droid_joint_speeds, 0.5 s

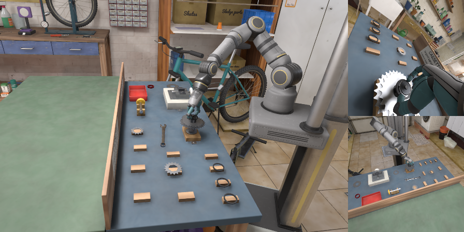R joints 36 47 71 116 -42 23 -17, 418 244 891, 0 0 -100, 35 94 0, 22, tips 14 16 91, 14 64 91, 6 38 53. Torso joints 532. Base. Camera 278 1112 1377, 22 -85 -48, -96 -28 6

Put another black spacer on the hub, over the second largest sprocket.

[-0.04, 0.01, -0.06, 0.00, -0.02, -0.04, 0.00, 0.91, 0.000, 0.000, 0.000, 0.000, 0.000, 0.000, 0.000, 0.000, 0.000, 0.000, 0.000, 0.000, 0.000]
